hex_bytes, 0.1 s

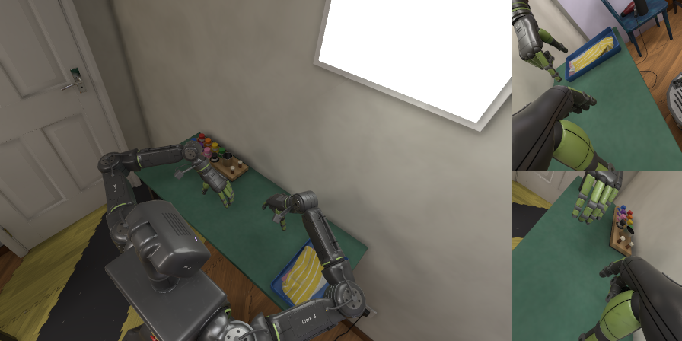R 111 893 613, -1 100 0, -63 -1 78, 72, tips 15 -12 123, 15 105 124, 6 44 74, -10 40 66, -21 39 59. L -119 897 699, 1 100 0, -86 1 51, 96, tips 15 12 123, 21 -105 124, 4 -106 125, -12 -107 122, -28 -102 103. Base. Camera 1076, 3 72 69, 100 -5 0

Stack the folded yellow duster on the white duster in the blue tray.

done
